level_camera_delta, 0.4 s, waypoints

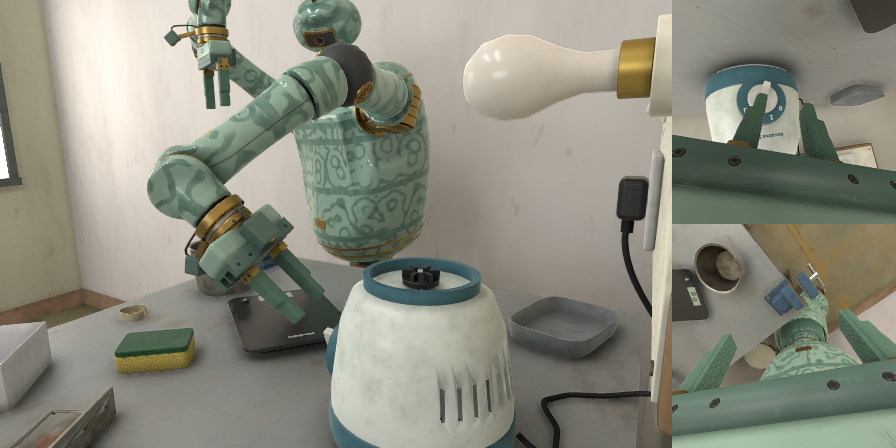R -262 -66 1070, 0 100 0, -48 0 88, 110. L -45 204 539, 69 70 -17, 50 -30 81, 36. Camera 313, -1 20 98, 100 3 0

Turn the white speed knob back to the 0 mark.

R500500500 L499524482502512493500
